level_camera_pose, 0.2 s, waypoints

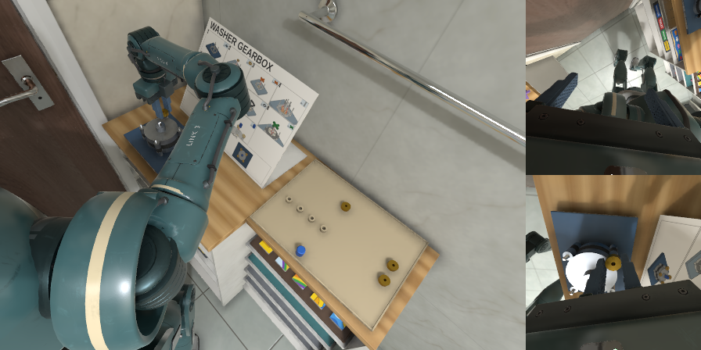R -246 590 625, -1 100 1, 49 0 87, 25. L -593 226 286, 0 100 0, 100 0 2, 110. Base. Camera 679, 6 82 57, 100 -8 0
R438648406499600501549500587025 L352557321500600500600500502110 B500500500

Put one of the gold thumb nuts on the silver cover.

R438648406499600500549500587040
